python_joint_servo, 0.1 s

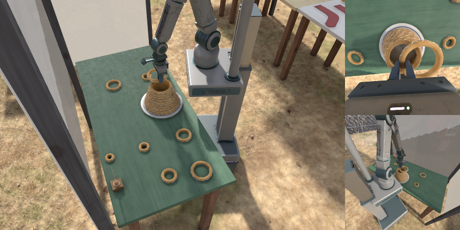R joints -36 15 -7 142 1 23 8, 330 144 201, 1 -3 -100, 34 -94 3, 16. Torso joints 583. Base. Camera 293 1309 1207, -2 -66 -75, -100 3 0
arm.servo_j([-0.629, 0.263, -0.130, 2.476, 0.016, 0.407, 0.144])
arm.gripper.move(0.016)
torso.move(0.583)
base.move(0.000, 0.000, 0.000)

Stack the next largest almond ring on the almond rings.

arm.servo_j([-0.721, 0.296, -0.108, 2.462, 0.023, 0.390, 0.251])
arm.gripper.move(0.013)
